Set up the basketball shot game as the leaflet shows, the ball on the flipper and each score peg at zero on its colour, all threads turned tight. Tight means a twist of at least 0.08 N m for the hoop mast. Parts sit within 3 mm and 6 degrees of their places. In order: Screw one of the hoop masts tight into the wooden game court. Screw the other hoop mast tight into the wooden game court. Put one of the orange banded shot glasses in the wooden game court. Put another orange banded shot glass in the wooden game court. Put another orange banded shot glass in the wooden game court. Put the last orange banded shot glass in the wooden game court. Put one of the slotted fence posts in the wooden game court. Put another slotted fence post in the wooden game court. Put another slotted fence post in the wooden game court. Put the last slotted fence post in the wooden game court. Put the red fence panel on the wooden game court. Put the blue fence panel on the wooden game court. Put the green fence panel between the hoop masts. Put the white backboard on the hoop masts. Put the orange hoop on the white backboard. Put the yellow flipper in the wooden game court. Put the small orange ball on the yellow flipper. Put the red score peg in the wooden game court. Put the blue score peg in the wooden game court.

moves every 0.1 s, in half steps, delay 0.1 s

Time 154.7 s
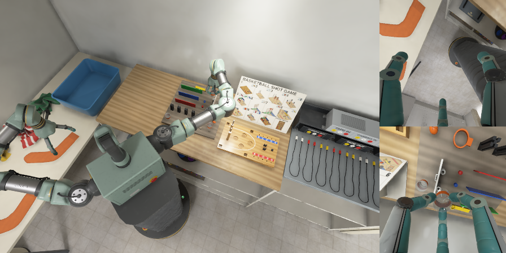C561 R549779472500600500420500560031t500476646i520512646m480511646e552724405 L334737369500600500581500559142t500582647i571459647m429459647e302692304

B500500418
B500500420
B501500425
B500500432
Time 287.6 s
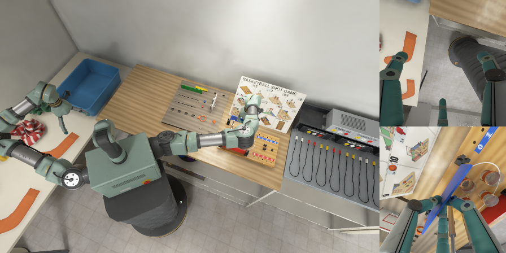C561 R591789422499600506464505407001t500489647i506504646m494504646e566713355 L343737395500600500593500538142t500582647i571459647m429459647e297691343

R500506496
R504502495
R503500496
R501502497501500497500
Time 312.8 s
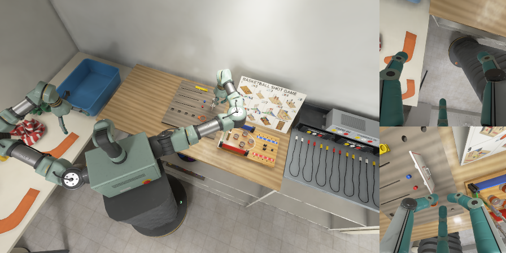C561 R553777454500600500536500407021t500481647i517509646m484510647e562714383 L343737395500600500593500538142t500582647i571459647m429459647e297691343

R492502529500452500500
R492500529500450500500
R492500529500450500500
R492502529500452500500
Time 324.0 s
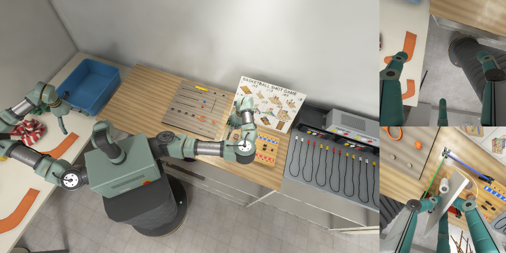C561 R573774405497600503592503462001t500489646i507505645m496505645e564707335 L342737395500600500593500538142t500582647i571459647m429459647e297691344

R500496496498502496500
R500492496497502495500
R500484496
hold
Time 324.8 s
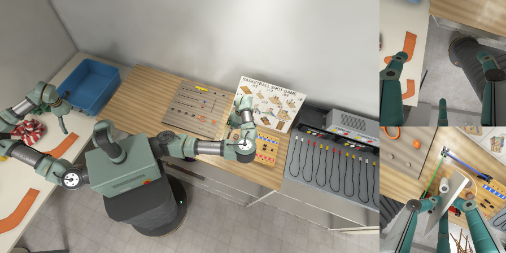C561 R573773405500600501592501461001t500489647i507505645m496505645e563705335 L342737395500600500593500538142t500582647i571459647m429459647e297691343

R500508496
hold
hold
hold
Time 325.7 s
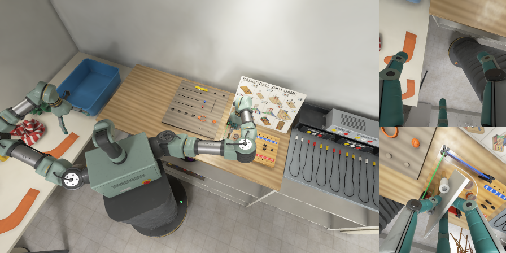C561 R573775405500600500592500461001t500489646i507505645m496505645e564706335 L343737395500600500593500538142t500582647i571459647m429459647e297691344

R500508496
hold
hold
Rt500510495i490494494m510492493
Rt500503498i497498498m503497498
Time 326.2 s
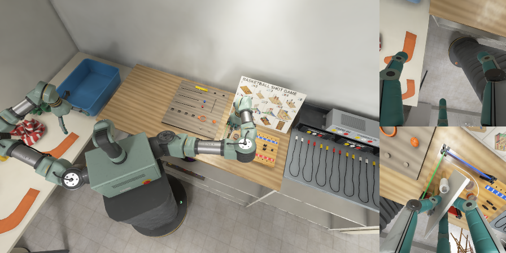C561 R574777405499600500592500461002t500489647i507505645m496505645e564707336 L342737395500600500593500538142t500582647i571459647m429459647e297691344

Rt500499500i501500500m499500500
Rt500498500i502501500m498501500
Rt500497500i503502500m497502500
Rt500496500i503502500m496502500
Rt500491500i508505501m489505501
Ri508504501m489504501
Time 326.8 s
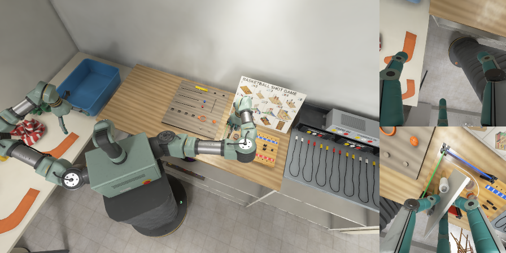C561 R574777404499600499592500461010t500484647i511507645m492507645e564707336 L343737395500600500593500538142t500582647i571459647m429459647e297691344

Rt500495500
Rm495502501
Ri502501501
hold
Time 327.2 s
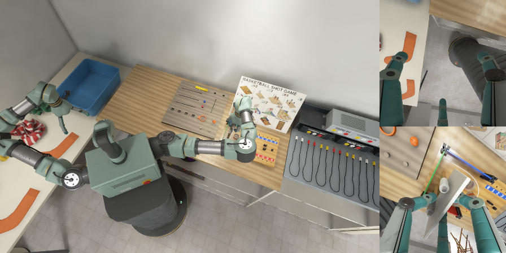C561 R574777404499600499592500461027t500478647i518511646m482511647e564707336 L343737395500600500593500538142t500582647i571459647m429459647e297691344

R499494498m499500500
R499480498
R498464496
R498442496e495478498
R498430496
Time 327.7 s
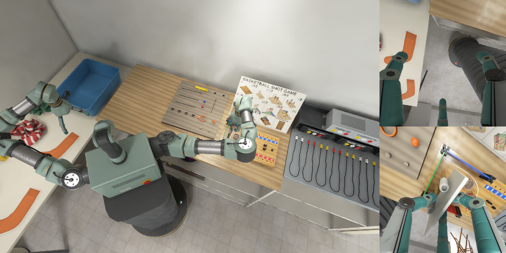C561 R574774405499600499592500461028t500477647i519511647m481511647e563704336 L343737395500600500593500538142t500582647i571459647m429459647e297691344

R499426498
R498434496
R498456496
R498476496
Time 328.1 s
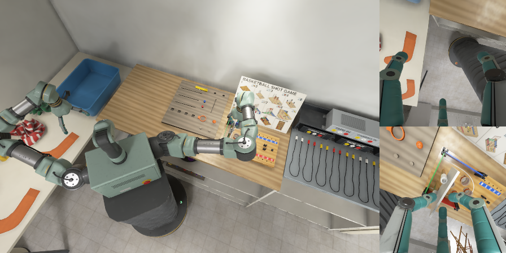C561 R573764405500600500592500461028t500477647i519511647m481511647e562700335 L342737395500600500593500538142t500582647i571459647m429459647e297691344

hold
hold
hold
Rt500498501i503501501m497502501
Rt500483504i515509504m485509504
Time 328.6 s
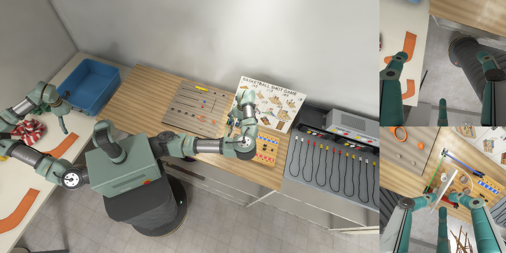C561 R573761405499600499592500461028t500477647i519511647m481511647e562699335 L343737395500600500593500538142t500582647i571459647m429459647e297691344

Rt500463505i534519505m466519505
Rt500451500i545526500m455526500
Rt500456496i539523496m460523496
Rt500474495
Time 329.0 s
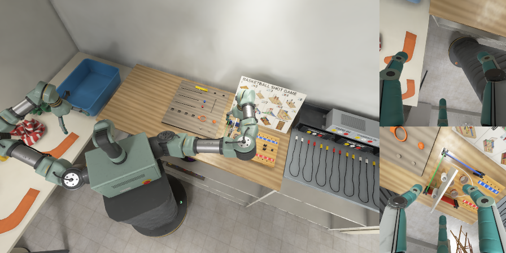C561 R573761404499600499592500461109t500437651i554531652m446531652e562698335 L343737395500600500593500538142t500582647i571459647m429459647e297691344

Rt500488496m489506496
Ri504502498
Rt500498499
hold
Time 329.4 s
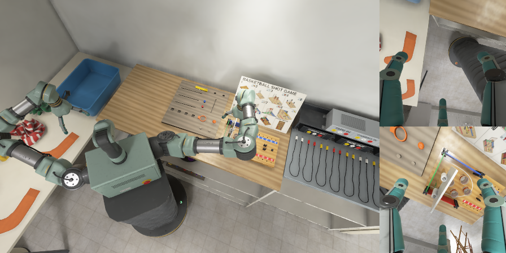C561 R573761404499600499592500461142t500418646i570541647m429541647e562699335 L343737395500600500593500538142t500582647i571459647m429459647e297691344

hold
R496490500500504500500t500512500i493496500m507496500
R491484505500508500500t500513500i490494500m511494500
R488484508500518500500t500512500i490494500m510494500
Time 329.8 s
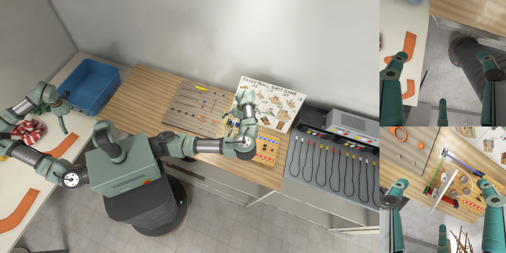C561 R573760405499600499592500460139t500423647i567539647m433539647e562698335 L343737395500600500593500538142t500582647i571459647m429459647e297691344

R487488509500528500500t500508500i491495500m509495500
R483494511500538500500t500506500i490494500m510494500e505512511
R478496514502544499500t500505500i490494500m510494500
R474498516502546499500t500505500i491495500m510495500
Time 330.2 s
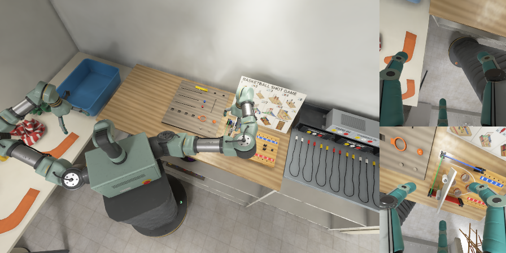C561 R571759407499600499584500445112t500435647i555532647m445532647e562698337 L342737395500600500593500538142t500582647i571459647m429459647e297691344

R475498517500548500500t500506500i490495500m510495500
R475498517500548500500t500507500i490494500m510494500
R475498517500548500500t500508500i490494500m510494500
R475496517500548500500t500509500i490494496m510494495
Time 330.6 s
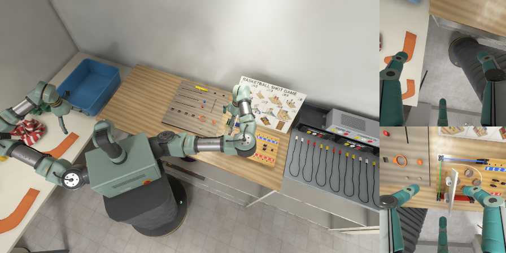C561 R566759410499600500563500422087t500443647i542524647m458524647e563701340 L343737395500600500593500538142t500582647i571459647m429459647e297691344

R475496517500548500500t500509500i490494491m510494491e508518520
R475496517500546500500t500508500i491495489
R474498516500546500500t500511496i496498494m504498494
R475498517500546500500t500512492i498499496m502499496
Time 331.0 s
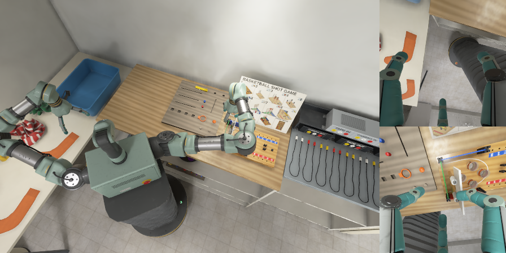C561 R562759414499600500539500408063t500454646i531518637m468518638e564703344 L343737395500600500593500538142t500582647i571459647m429459647e297691344

R475498517500548500500t500512489
R475496517500548500500t500505498i496497497m504498498
R473498518500548500500t500498501i499500499m500500499
R472498516500548500500t500501499
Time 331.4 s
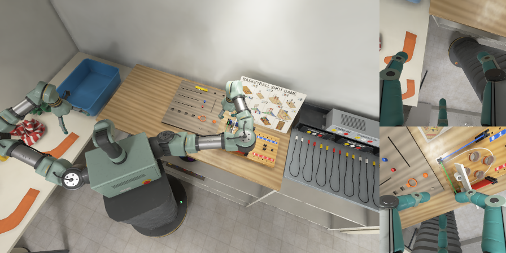C561 R559759417499600500515500401053t500464639i529517635m471517636e565704346 L343737395500600500593500538142t500582647i571459647m429459647e297691344

R475498517500546500500t500503498i498499500m503498499e507520526
R475496517500546500500t500507497i493496498m508495497
R475496517500546500500t500500499i501500501m500500501
R475498517500548500500t500499498m497502501
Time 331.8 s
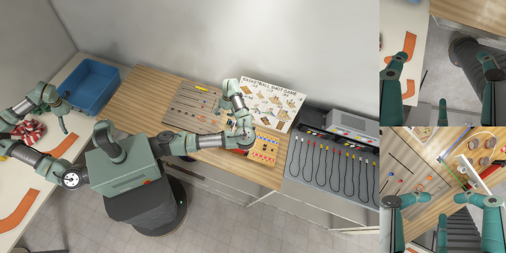C561 R554759421499600500484500401044t500468637i525515634m475514634e566708352 L343737395500600500593500538142t500582647i571459647m429459647e297691344

R474498516500548500500m495503502
R475498517500548500500
R475496517501546502500
R475496517501546502500e502520530
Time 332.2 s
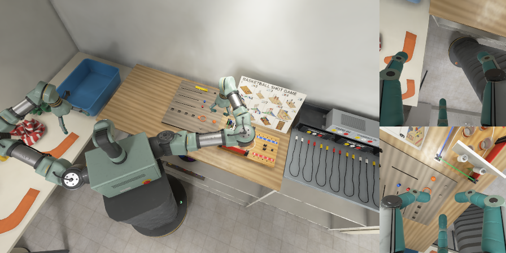C561 R550759424499600500457499410052t500466636i529517636m471517636e566710356 L343737395500600500593500538142t500582647i571459647m429459647e297691344

R475498517500546500500e502520530
R475498517500548500500e501520533
R472498516500548500500e500514534
R475496517500548500500e500516534
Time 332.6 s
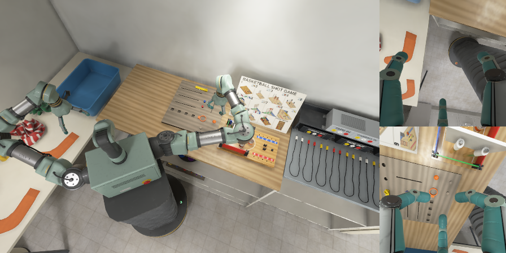C561 R546759427499600500437499423052t500466636i529517636m471517636e566712359 L343737395500600500593500538142t500582647i571459647m429459647e297691344

R472498516500546500500
R475498517500548500500
R475498517500548500500
R477498516500548500500
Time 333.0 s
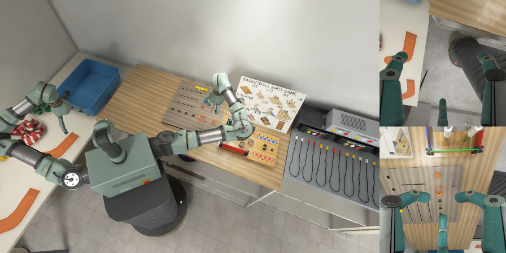C561 R542760430499600500418499443052t500466636i529517636m470517636e566715364 L343737395500600500593500538142t500582647i571459647m429459647e297691344

R477498516500546500500
R478500514500546500500
R478502514501546502500
R480502513501548502500
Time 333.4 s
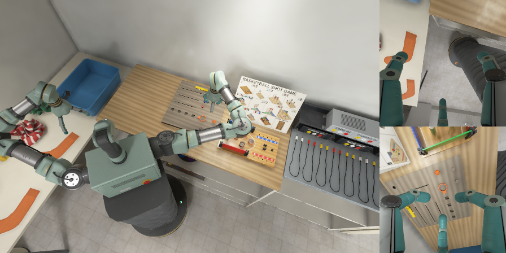C561 R538760434499600501404499471052t500466636i529517636m470517636e565717370 L343737395500600500593500538142t500582647i571459647m429459647e297691343

R480504513498548501500
R481504512498548501500
R481506512498546501500
R483506511500546500500
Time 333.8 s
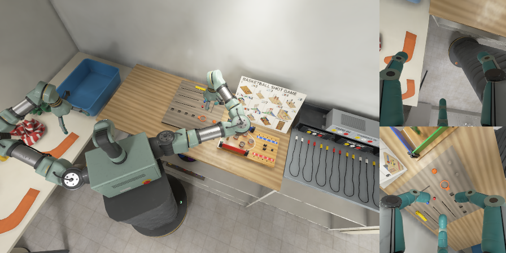C561 R535761436498600500400498496052t500466636i529517636m470517636e565718373 L343737395500600500593500538142t500582647i571459647m429459647e297691343

R484506508500546500500
R486508507500548500500
R484514508500546500500
R477542516500534500500
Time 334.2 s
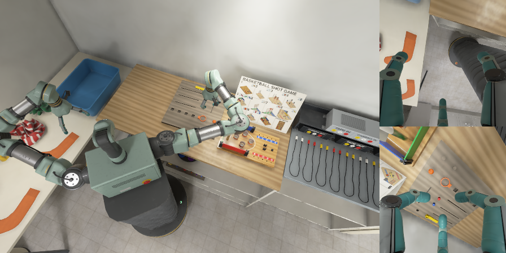C561 R533763438498600501403498523052t500466636i529517636m470517636e564720376 L343737395500600500593500538142t500582647i571459647m429459647e297691343

R468576521500520500500
R472608519e496522522
R482624509e498520514
R494632501e501518506
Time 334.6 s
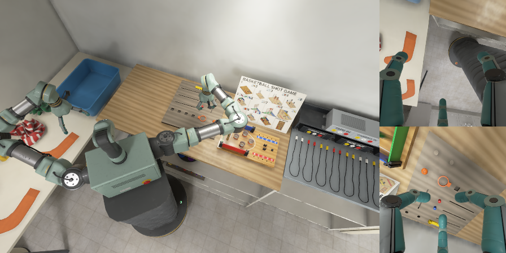C561 R528779442498600500406499535052t500466636i529517636m470517636e563723380 L342737396500600500593500538142t500582647i571459647m429459647e297692343

R498632496
R498626496
R498612496
R498584496
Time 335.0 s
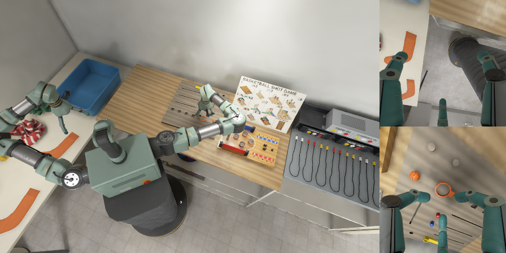C561 R528799442498600500406498535052t500466636i529517636m470517636e563724381 L343737395500600500593500538142t500582647i571459647m429459647e297691343

R499558498
R499530498
R501514497
hold
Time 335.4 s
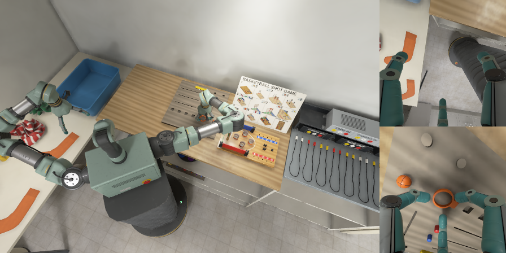C561 R528809442498600500406498535052t500466636i529517636m470517636e562726384 L343737395500600500593500538142t500582647i571459647m429459647e297691343

hold
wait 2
R499508498
R499520498
R500528496
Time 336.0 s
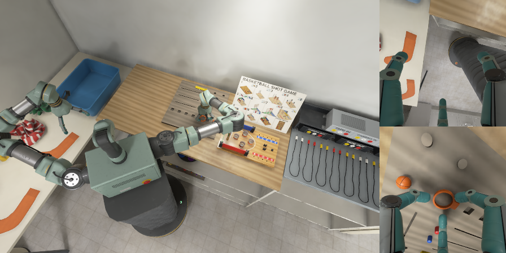C561 R528810442498600501406498535052t500466636i529517636m470517636e562726384 L343737395500600500593500538142t500582647i571459647m429459647e297691343

R500526496
R500516496
hold
Rt500501500
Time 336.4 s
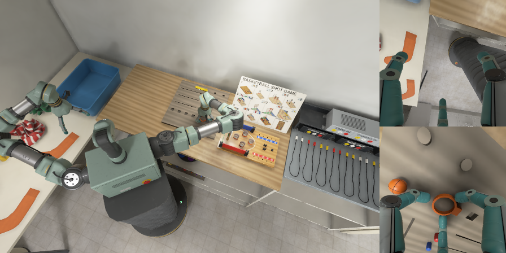C561 R528814442498600501406498535052t500466635i530517635m471517635e561726385 L342737395500600500593500538142t500582647i571459647m429459647e297691343

hold
hold
R499504498t500505498i496498497m504498497
R499506498
Ri496498498m504498498
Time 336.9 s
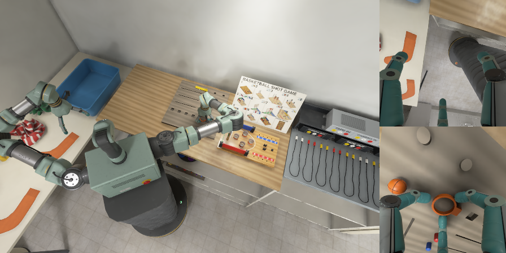C561 R528814442498600501406498535050t500467634i529516635m471517635e561726385 L342737395500600500593500538142t500582647i571459647m429459647e297691344

R499504498i501501501m499501501
Rt500499501i501501501m499501501
Ri494497498m506497498
Rt500503499i489494495m511494495
R501502497t500507498i485492493m515492493
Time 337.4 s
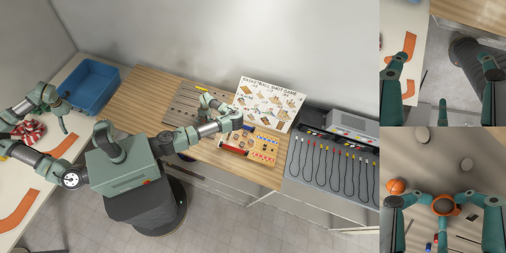C561 R528815442498600501406498535046t500471633i527515633m472516633e561726386 L342737395500600500593500538142t500582647i571459647m429459647e297691344

R501496497
R503490496i487494493m513493493
R503484496
R503480496
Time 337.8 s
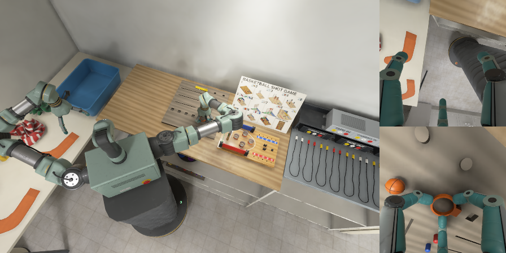C561 R528815442498600500406498535042t500472632i526514632m474514632e561726386 L342737395500600500593500538142t500582647i571459647m429459647e297691343

R500482496
hold
hold
hold
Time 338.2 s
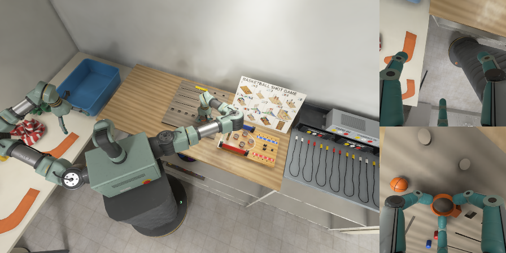C561 R528813442498600501406498535042t500471633i526514632m474514632e562726385 L343737395500600500593500538142t500582647i571459647m429459647e297691343

R501496497
R501494497
R501488497
R501478497
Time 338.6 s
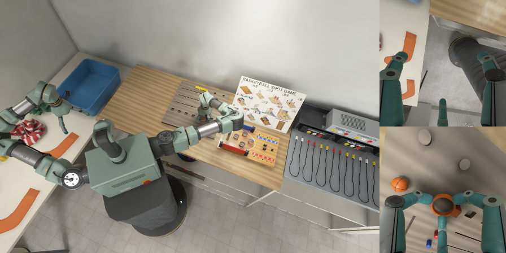C561 R528812442498600501406498535042t500471633i526514631m474514632e562726385 L342737395500600500593500538142t500582647i571459647m429459647e297691343

R499466498t500507496i488495495m513495494
R497452499
R496428497
R498404496 L498498496
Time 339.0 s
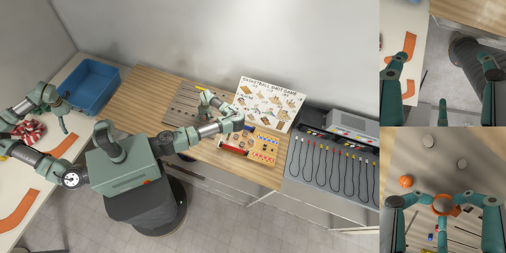C561 R528807442498600501406498535042t500472633i526514632m474514632e562725383 L343737395500600500593500538142t500582647i571459647m429459647e297691343

R504382494e510494475
R511372487
R530376475
R550388458
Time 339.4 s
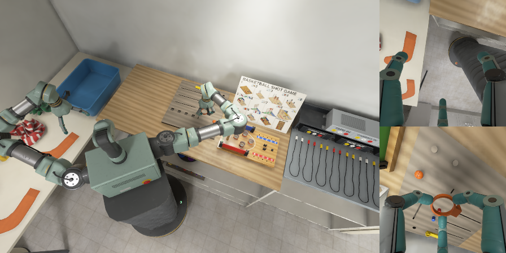C561 R530785440498600501406498535042t500472632i526514632m474514632e564723377 L343737395500600500593500538142t500582647i571459647m429459647e297691343

R574408444
R589428432501500502500
R598444425e510478405
R601452421e505478405
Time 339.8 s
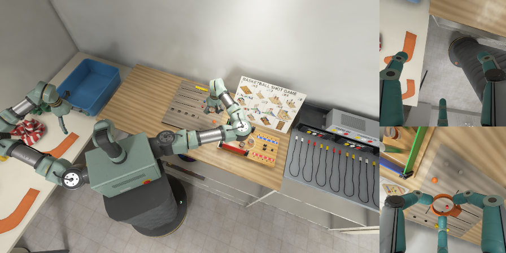C561 R542773432497600501406497535042t500472632i526514632m474514632e566720367 L343737395500600500593500538142t500582647i571459647m429459647e297691343

R603456420498502501500e501478410
R604458422
R604460422
R604458422
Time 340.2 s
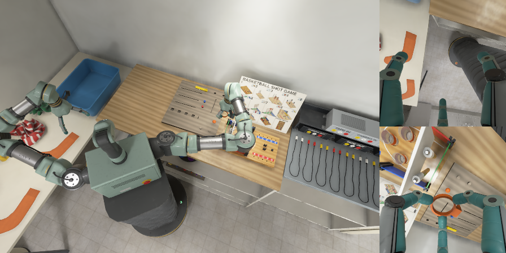C561 R560766419496600501407496536042t500472632i526514632m474514632e567716351 L343737395500600500593500538142t500582647i571459647m429459647e297691343

R603458420
R601462421e486466447
R598486425500502500500e489486452
R587516433
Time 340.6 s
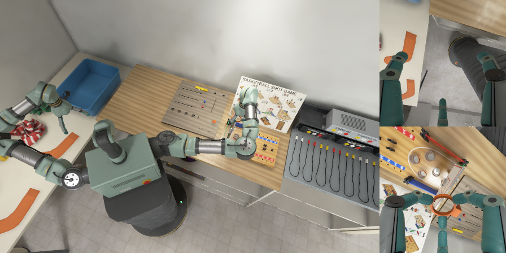C561 R577760407496600501407496536042t500472632i526514632m474514632e565709339 L343737395500600500593500538142t500582647i571459647m429459647e297691344

R561554453m512494495
R529576474
R502578495
R486564503
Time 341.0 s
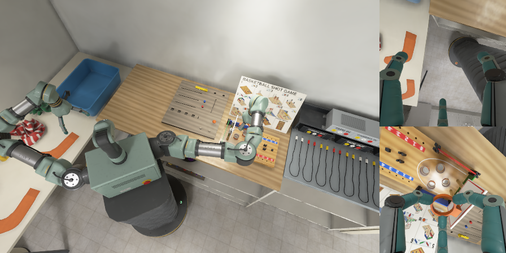C561 R588769399496600501407496537042t500472632i526514632m474514632e564712334 L343737395500600500593500538142t500582647i571459647m429459647e297691344

R479544507
R478530505
R483518502
hold
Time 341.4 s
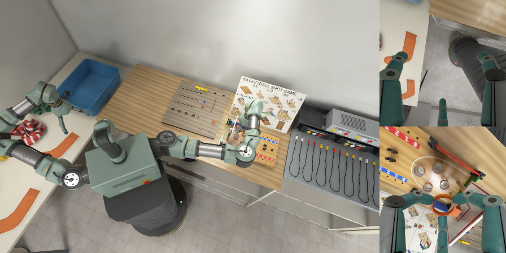C561 R584777401496600501407496537042t500472632i526514632m474514632e565717333 L342737395500600500593500538142t500582647i571459647m429459647e297691344

R496502500
hold
hold
hold
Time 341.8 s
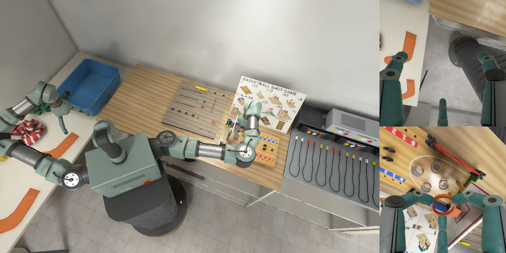C561 R584778401496600501407496537042t500472632i526514632m474514632e565718333 L343737395500600500593500538142t500582647i571459647m429459647e297691344

R496498497
R492500497502502499500
R492504497
R495504498
hold
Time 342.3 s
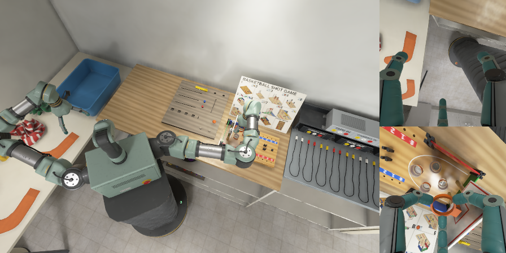C561 R583779401497600501407496537042t500472632i526514632m474514632e565719333 L343737395500600500593500538142t500582647i571459647m429459647e297691344

R499500498
Re501508502
hold
hold
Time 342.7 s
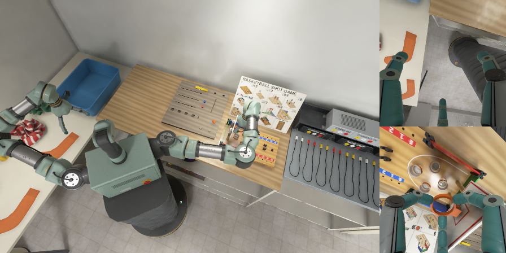C561 R583779401497600501407497537042t500472632i526514632m474514632e565719333 L343737395500600500593500538142t500582647i571459647m429459647e297691344

hold
R496496497
hold
R495500498500502500500
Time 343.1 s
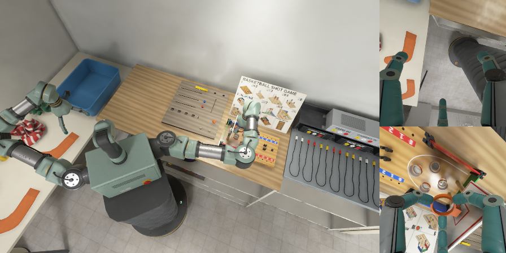C561 R583779401497600501407496537042t500472632i526514632m474514632e565720333 L343737395500600500593500538142t500582647i571459647m429459647e297691344

R496502497
R496506497
R498506496
R499504498
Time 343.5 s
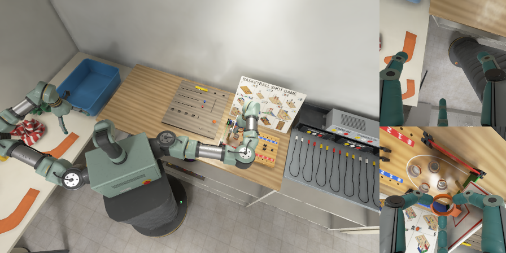C561 R582780401497600501408496538042t500472632i526514632m474514632e565721333 L343737395500600500593500538142t500582647i571459647m429459647e297691344

hold
hold
R498498496t500507496i488496496
hold
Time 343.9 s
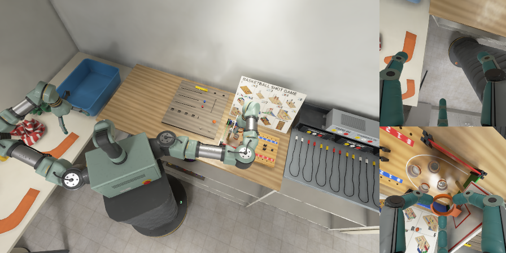C561 R582781401497600501408496538042t500472632i526514632m474514632e565721333 L343737395500600500593500538142t500582647i571459647m429459647e297691344

hold
R498502496i487495494
R498508496
R499512498
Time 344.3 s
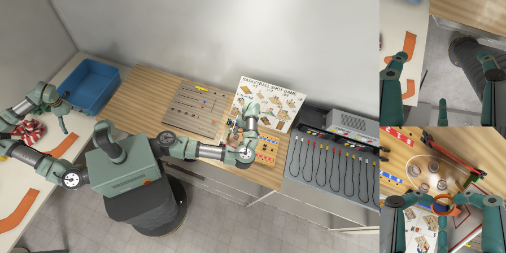C561 R582781401496600501408496538042t500472632i526515633m474515632e565721333 L343737395500600500593500538142t500582647i571459647m429459647e297691344

R499512498
R499508498
hold
hold
